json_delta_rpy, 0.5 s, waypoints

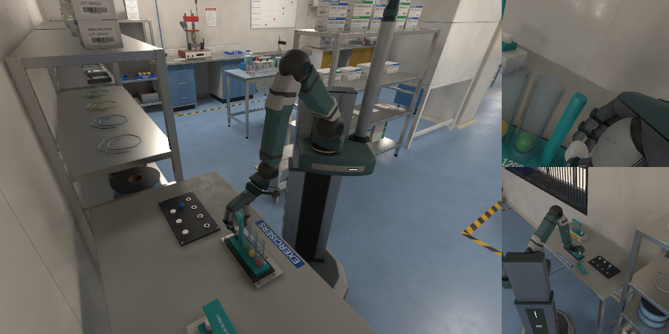R 412 -327 923, 31 -3 -95, 46 -87 18, 16, tips 15 29 124, 24 61 125, 6 60 125. Base. Camera 1084 -212 1587, -85 -9 -52, -11 99 1

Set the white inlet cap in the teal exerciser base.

{"arm": {"position": {"x": 1.1, "y": -2.2, "z": -23.9}, "rotation": {"roll": 0.0, "pitch": 0.0, "yaw": -0.1}, "grip": 0.02, "thumb": {"thumb_x": 1.0, "thumb_y": 10.0, "thumb_z": -2.0}, "index": {"index_x": -1.0, "index_y": -4.0, "index_z": -1.0}, "middle": {"middle_x": 0.0, "middle_y": -5.0, "middle_z": -1.0}}, "base": {"forward": 0.3, "left": 0.0, "turn_left": 0.0}}
